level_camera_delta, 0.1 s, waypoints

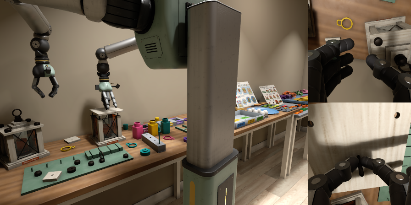R -299 209 1047, 4 99 -10, 61 -10 -78, 0, tips 0 -10 144, 23 86 142, 0 8 146, -23 79 145. L -536 105 853, 0 100 0, -77 0 -64, 18, tips 0 19 145, 23 -17 146, 0 -17 147, -23 -17 147. Base. Camera 426, 0 18 98, 100 2 0

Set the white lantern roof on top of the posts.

R491502494500500500499t500509496i500503498m500486494r500500500 L500500500500500500501t500500500i500499500m500499500r500500500 B500500500
